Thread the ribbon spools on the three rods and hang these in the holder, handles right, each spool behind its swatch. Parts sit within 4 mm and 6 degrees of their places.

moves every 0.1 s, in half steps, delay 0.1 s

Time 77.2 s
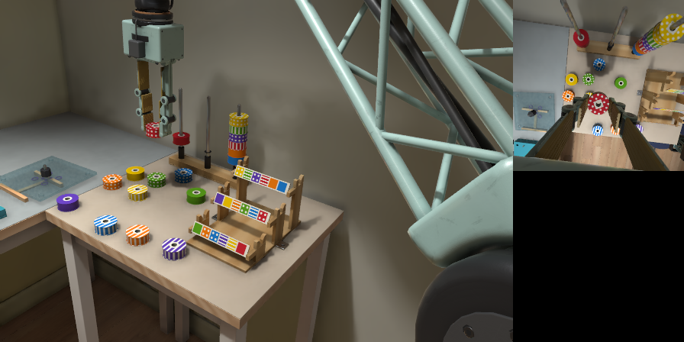C526 R446595505499600499583500445049e491454412

R559442569
R559442569
R562450572
R563462575
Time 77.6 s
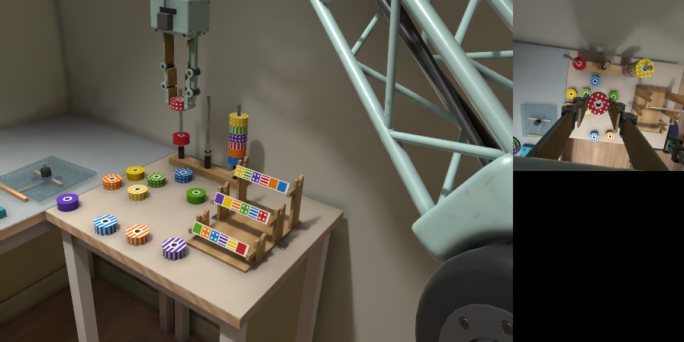C526 R459582520499600499583500445049e500456417

R558478575
R554490571
R539500552
R524506531
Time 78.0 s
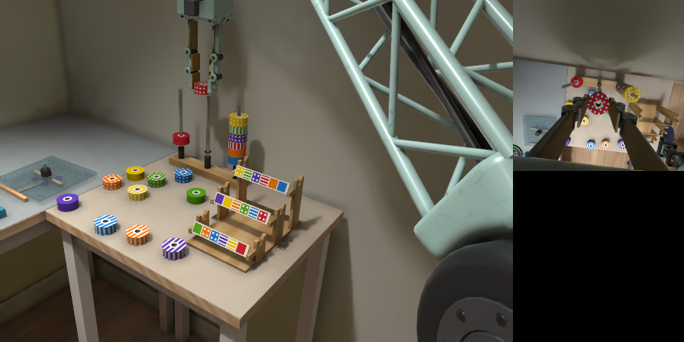C526 R472577535499600499583500445049e507465426

R509504514
R502502505
hold
hold
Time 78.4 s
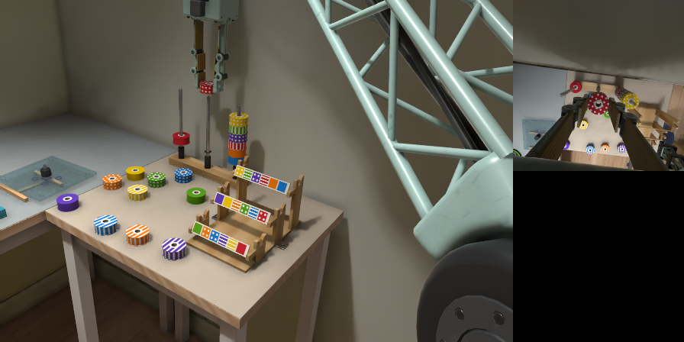C526 R474577538500600499583500445049e508469428

R500508500
R500516500
R500524500
R500524500
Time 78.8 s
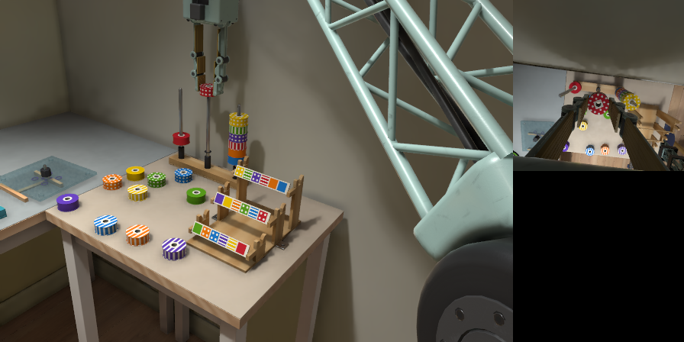C526 R474580538500600500583500445049e508469428

R500530500
R500538500
R500556500
R500570500
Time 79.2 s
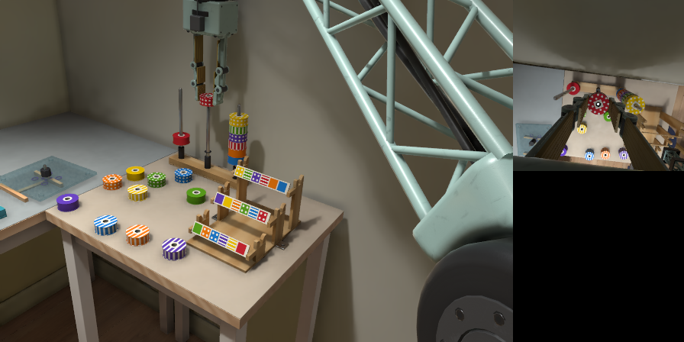C526 R474587538500600500583500445049e508471429

R499582502
R500586500
R500588500
R500582500
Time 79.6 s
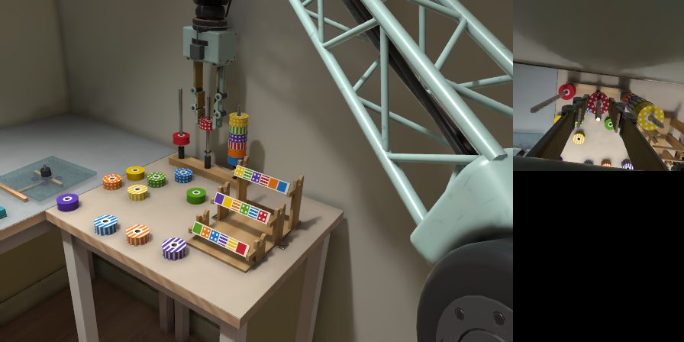C526 R474606538500600499583499445049e507479433

R501572498
R500556500
R500538500
R500522500
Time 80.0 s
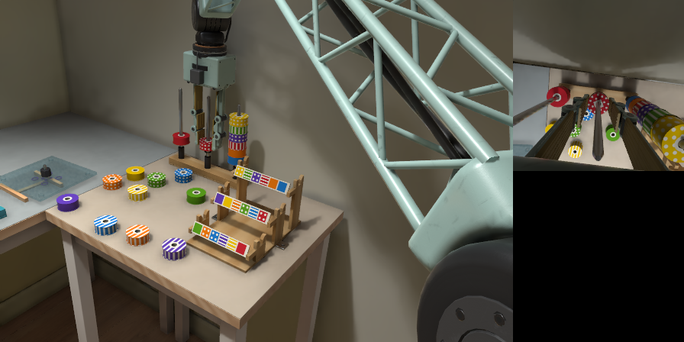C526 R474620538500600499583500445049e506486436

R500508500
hold
hold
R500500500500500500515
hold
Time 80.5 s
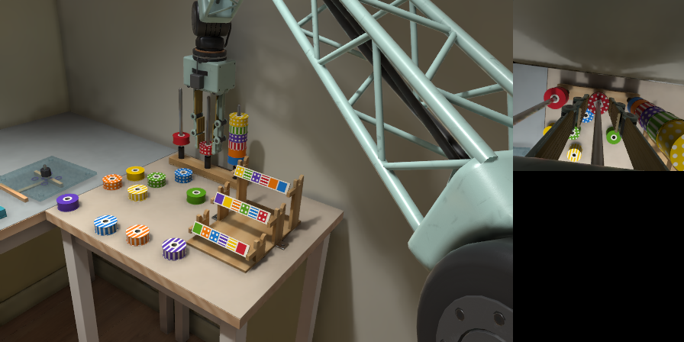C526 R474622538500600500583500445049e506487436

hold
hold
hold
hold
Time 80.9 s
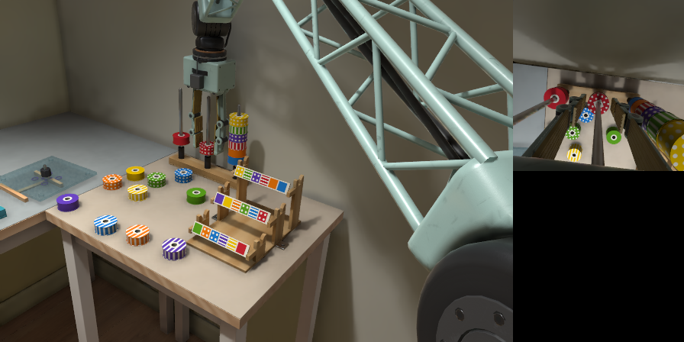C526 R474622538500600500583500445064e506487436

R492500488
R483500474
R468498451
R454498432500500500496
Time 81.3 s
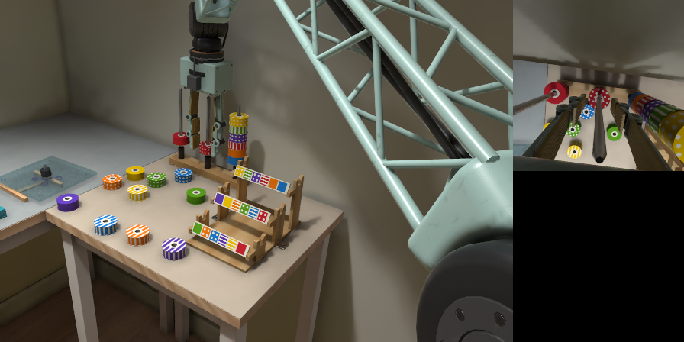C526 R471622534500600500583500445065e505485435

R445500416
R441502410
R440502407
R438504406
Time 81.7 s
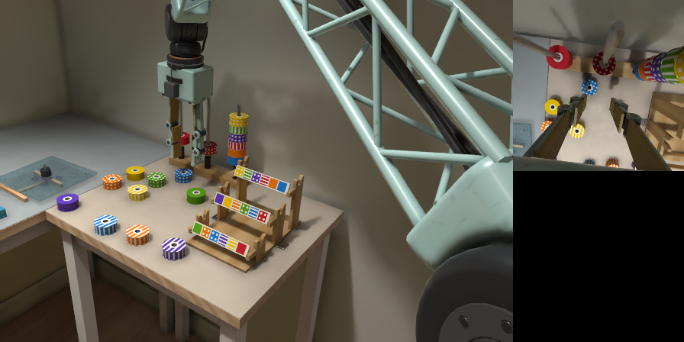C526 R459623516500600501583501445061e497472426

R440504407
R439504409
R440504407
R438504406
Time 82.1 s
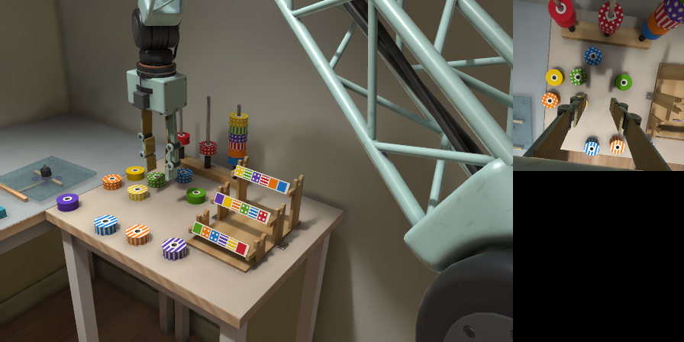C526 R446624496500600501583501444061e488463416

R440504407
R439504409
R439504409
R442508412
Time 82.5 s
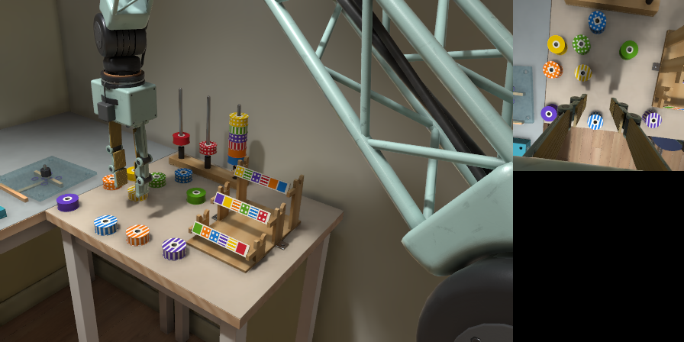C526 R432624475500600501583501444061e478456406

R453524428
R467540448
R483544474
R493532491
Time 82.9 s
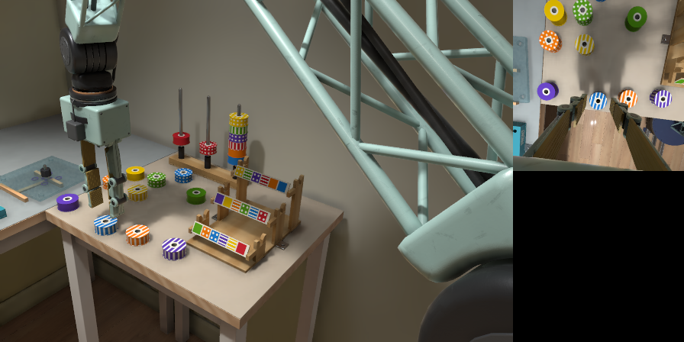C526 R423631461501600501583500445061e469455399

R500516500
R500508500
hold
hold
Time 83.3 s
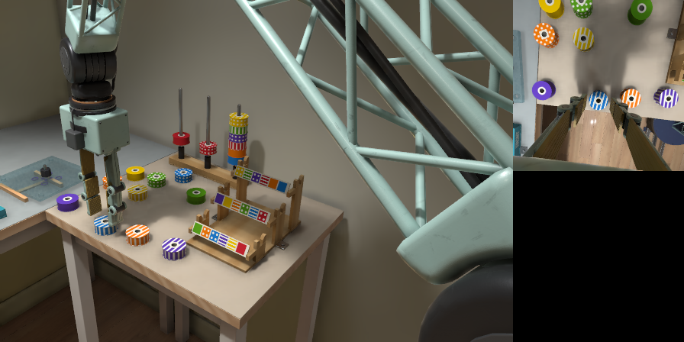C526 R423634460500600500583500445061e468458401

R500506500
R500512500
R499522502
R500526500
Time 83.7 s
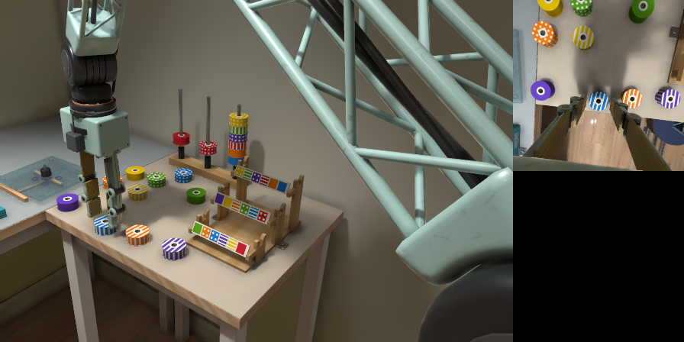C526 R423636460500600500583500445061e468459401

R500524500
R500518500
hold
R500502500
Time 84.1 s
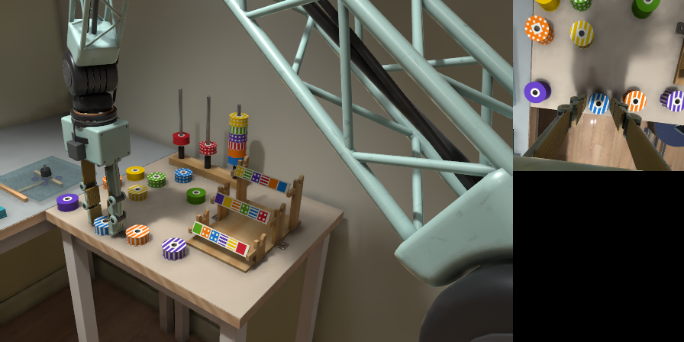C526 R423641461500600499583500445061e466463403

hold
R500500500500500500487
hold
hold
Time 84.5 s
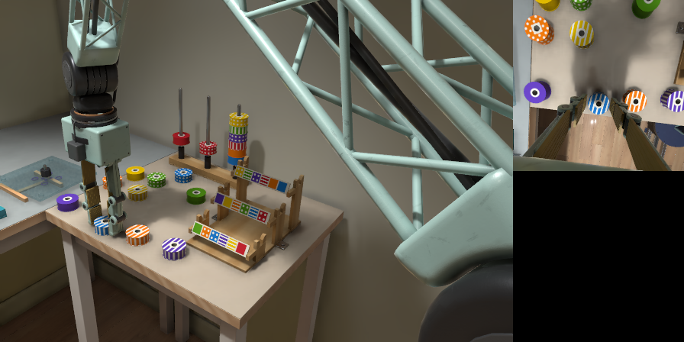C526 R423641460500600500583500445059e466463403

hold
hold
hold
R500500500500500500495
hold
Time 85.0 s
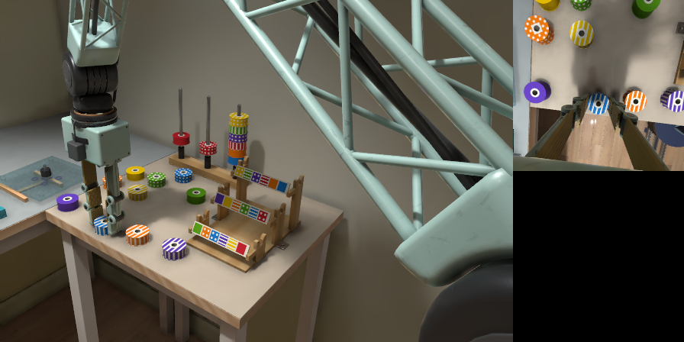C526 R423640461500600500583500445050e466463403

hold
R500488500
R502472501
R503446503
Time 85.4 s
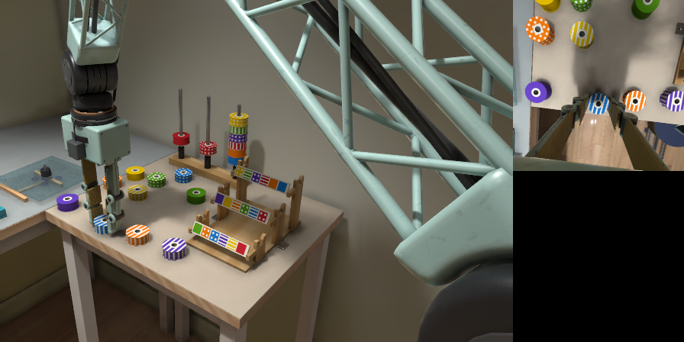C526 R423639461500600500583500445050e467462403

R508428512
R521420534
R535428557
R545438570498500499500
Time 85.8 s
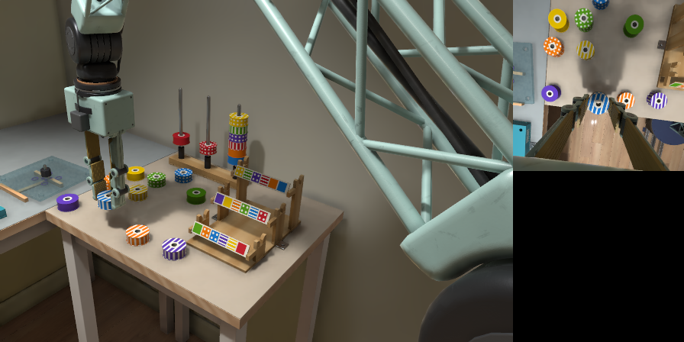C526 R426623465500600500583501445050e472453400

R549442576
R549444578
R549444578
R549442576
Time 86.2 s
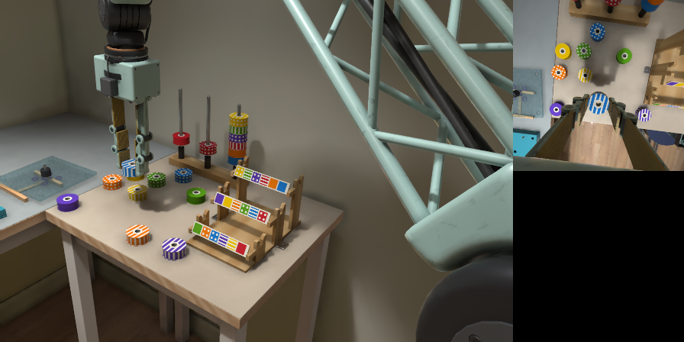C526 R436611482499600499583500445050e482450404

R549442576
R551444576
R549446576
R549444578
